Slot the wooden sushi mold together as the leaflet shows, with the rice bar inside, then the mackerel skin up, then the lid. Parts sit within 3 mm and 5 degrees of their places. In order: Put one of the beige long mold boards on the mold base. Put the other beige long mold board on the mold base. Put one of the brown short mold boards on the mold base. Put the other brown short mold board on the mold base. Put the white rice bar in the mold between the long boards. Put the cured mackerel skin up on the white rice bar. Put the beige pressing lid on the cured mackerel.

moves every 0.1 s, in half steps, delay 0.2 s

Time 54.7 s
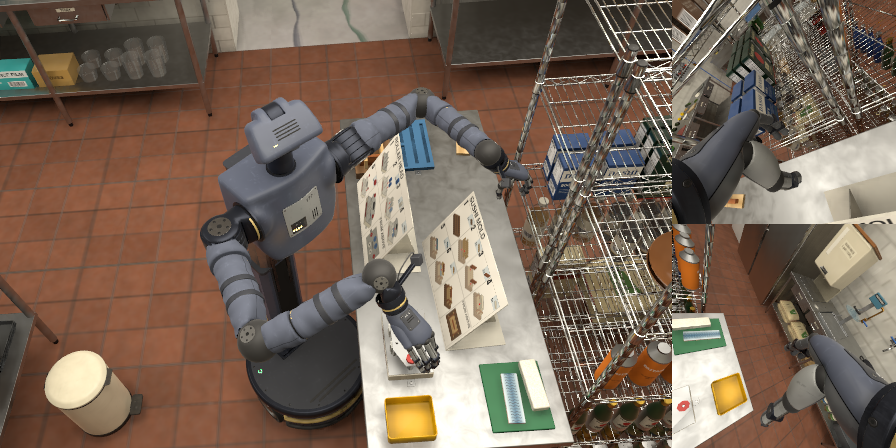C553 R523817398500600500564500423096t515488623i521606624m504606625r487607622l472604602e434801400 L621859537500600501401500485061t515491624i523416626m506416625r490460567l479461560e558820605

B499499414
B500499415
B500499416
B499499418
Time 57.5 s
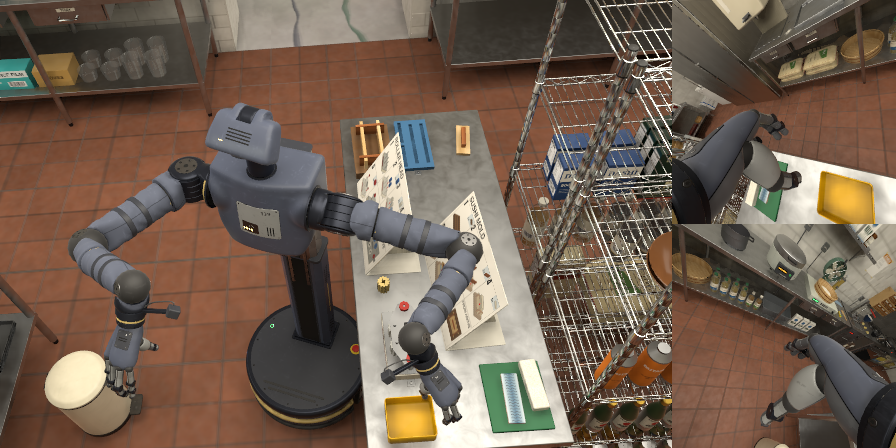C553 R374817391500600500468500405096t515488623i521606624m504606625r487607622l472604602e330801467 L544859381501600500435500576061t515491624i523416626m506416625r490460567l479461560e568821470

hold
L515508508500496500500 B500500500
L530516517500490500500
L548526526500484500500
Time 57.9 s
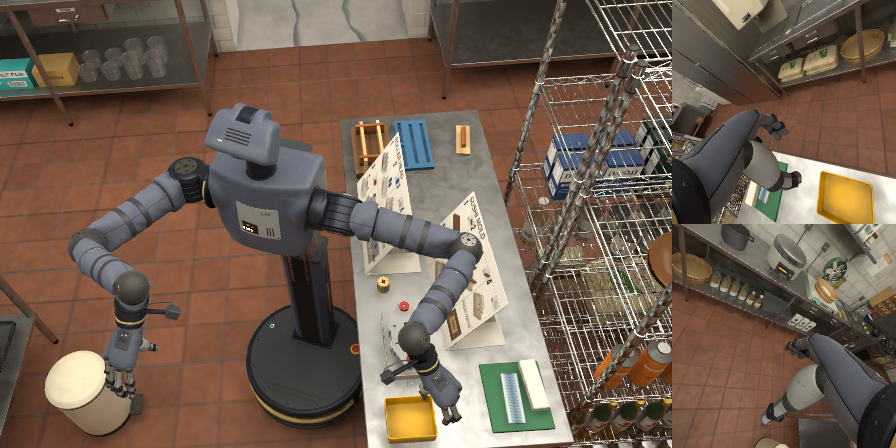C553 R374817391500600500468500405096t515488623i521606624m504606625r487607622l472604602e330801467 L545860382501600500435500576061t515491624i523416626m506416625r490460567l479461560e568822471

L564534532500478500500
L576542539500474500500
L581544541500472500500
L584546542500472500500e496536548
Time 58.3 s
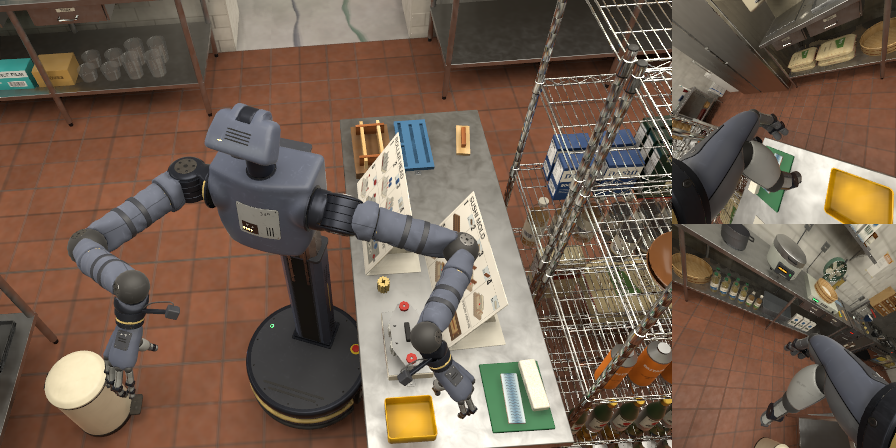C553 R374817391500600500468500405096t515488623i521606624m504606625r487607622l472604602e330801468 L556866387500600500425500566061t515491624i523416626m506416625r490460567l479461560e568830477

L584546542499472498500
L582544543499472498500
L582544543500472500500
L584546542500472500500
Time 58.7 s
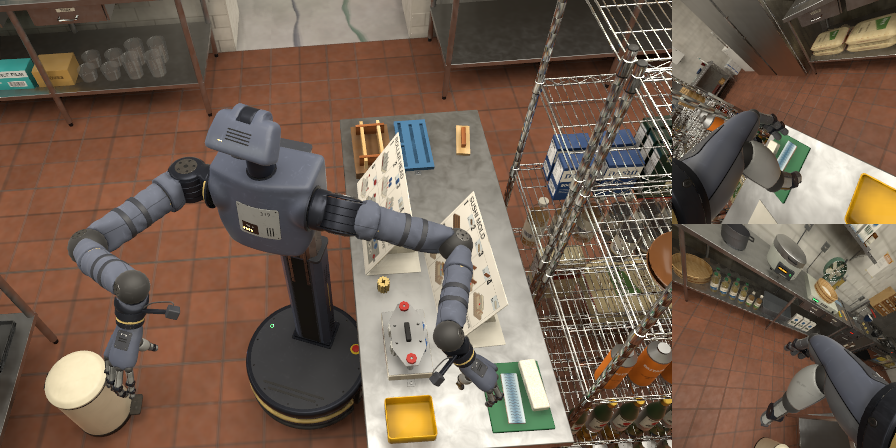C553 R374817391500600500468500405096t515488623i521606624m504606625r487607622l472604602e330801467 L575876397500600500413500549061t515491624i523416626m506416625r490460567l479461560e567839487

L584546542499472498500e494514525
L582546543501472497500e496508520
L582546543500472500500e495510513
L581546541500472500500
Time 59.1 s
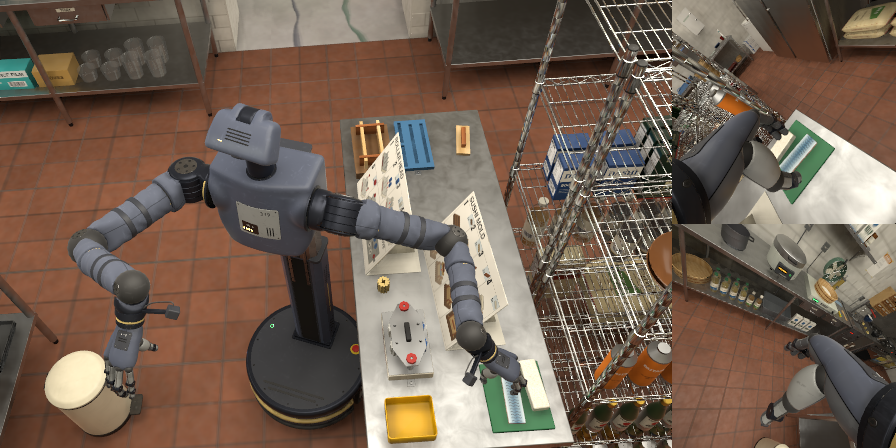C553 R374817391500600500468500405096t515488623i521606624m504606625r487607622l472604602e330801467 L595887407500600500404500527061t515491624i523416626m506416625r490460567l479461560e565844495

L579550540499472498500
L573552536499474498500
L569556534500476500500
L561560531500480500500
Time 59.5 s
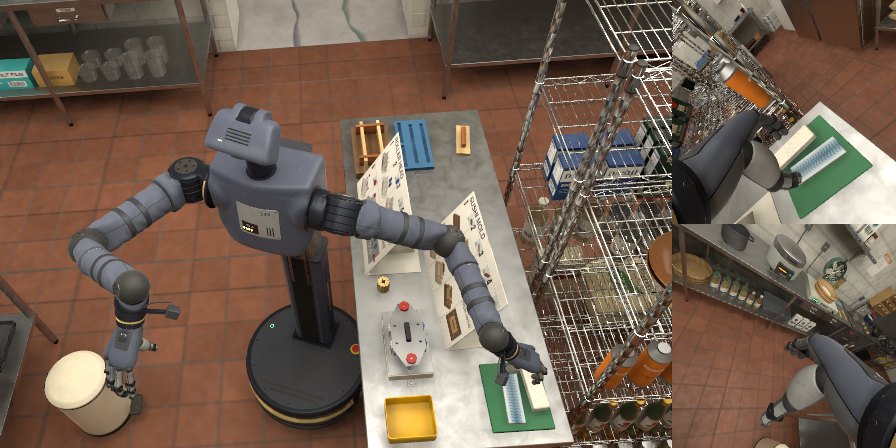C553 R374817391500600500468500405096t515488623i521606624m504606625r487607622l472604602e330801467 L611897415500600500400500509061t515491624i523416626m506416625r490460567l479461560e564847496

L556562529499482498500
L544566523501484497500e493510477
L532566516499488498500e492510475
L517552508499494498500
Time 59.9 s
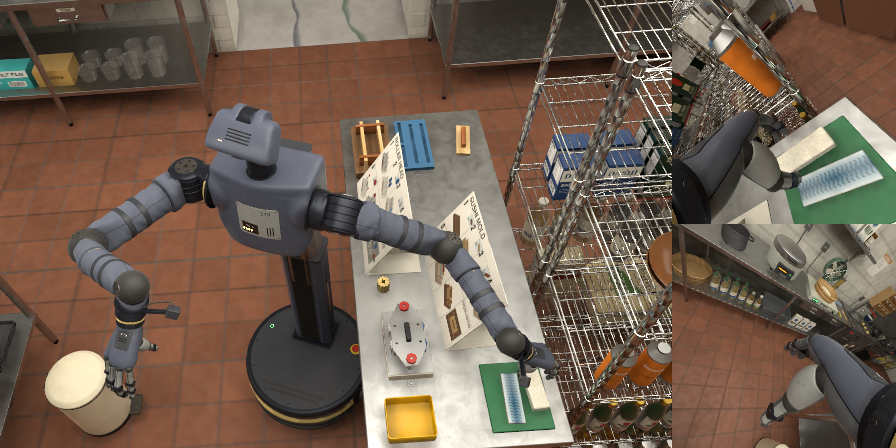C553 R374817391500600500468500405096t515488623i521606624m504606625r487607622l472604602e330801467 L625912422499600500400499493061t515491624i523416626m506416625r490460567l479461560e562850491

L506536504
L501518502
hold
hold
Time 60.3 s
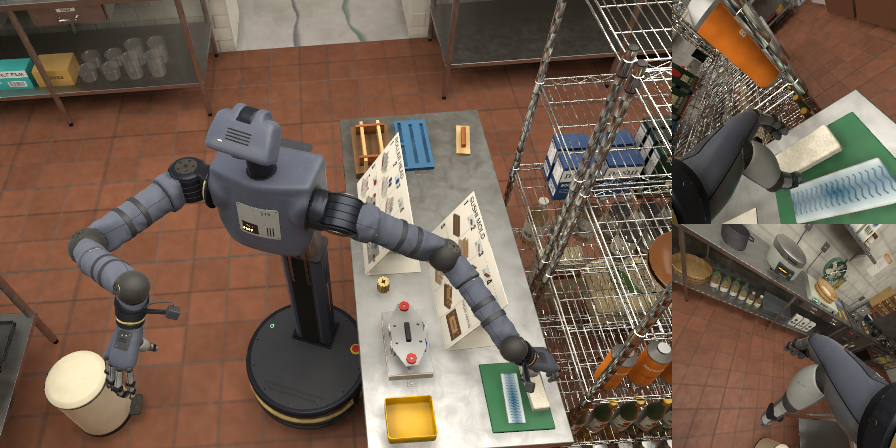C553 R374817391500600500468500405096t515488623i521606624m504606625r487607622l472604602e330801467 L628921423500600500401500490061t515491624i523416626m506416625r490460567l479461560e561852488

L500500500
hold
L500502500
L498516501
L498530501
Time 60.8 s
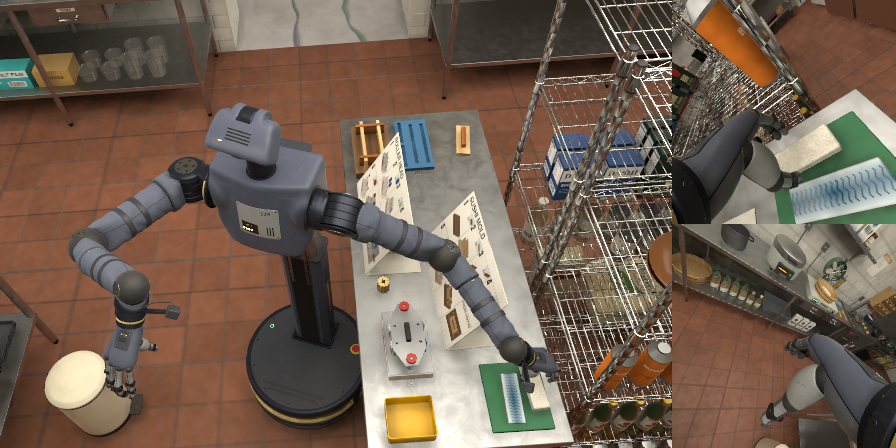C553 R374817391500600500468500405096t515488623i521606624m504606625r487607622l472604602e330801468 L628921423500600500401500490061t515491624i523416626m506416625r490460567l479461560e560852488

L500534500
L500530500
L500518500
hold
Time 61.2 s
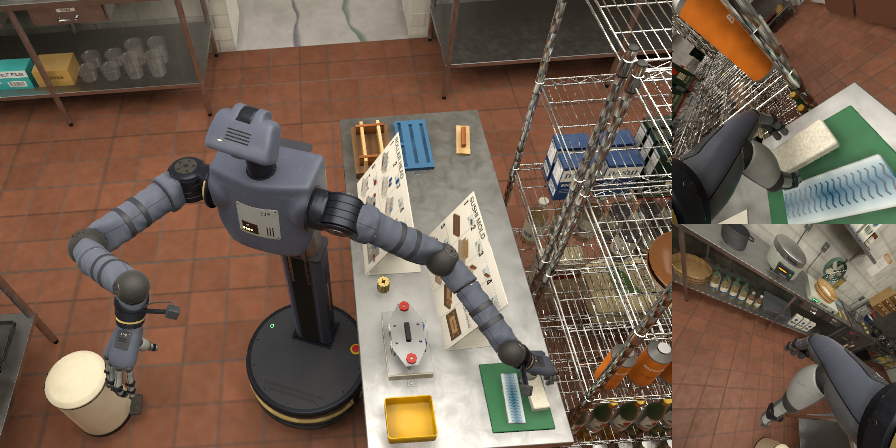C553 R374817391500600500468500405096t515488623i521606624m504606625r487607622l472604602e330801467 L627928424500600500401500490061t515491624i523416626m506416625r490460567l479461560e559855485

L498500501
hold
hold
hold
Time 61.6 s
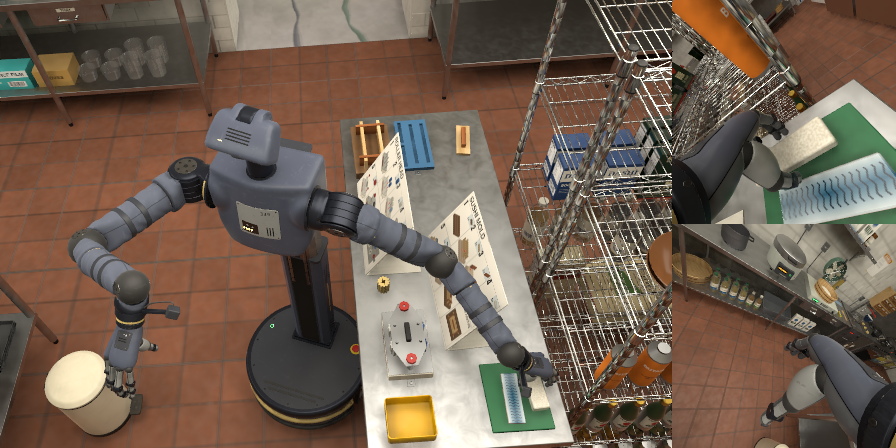C553 R374817391500600500468500405096t515488623i521606624m504606625r487607622l472604602e330801467 L627929424500600500401500490061t515491624i523416626m506416625r490460567l479461560e558855485

Lt500495500i500504500m500505500
hold
Lt500495500i500505500m500505500
Lt500496500i500505500m500505500
Lt500496500i500505500m500505500
Lt500496500i500505500m500499500
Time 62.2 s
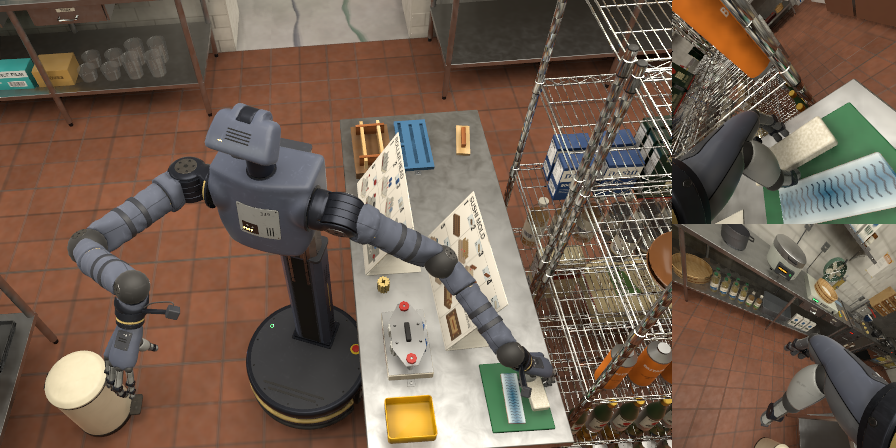C553 R374817391500600500468500405096t515488623i521606624m504606625r487607622l472604602e330801467 L627929424500600500401500490051t515486624i523420626m506421626r490460567l479461560e558855485

Lt500499500i500501500m500501500
Lt500495499i500502499m500503499r500500499l500500499
Lt501490499i500504499m500506499r500500497l500500497
Lt501489498i500506499m500506498
Lr500500497l501500497
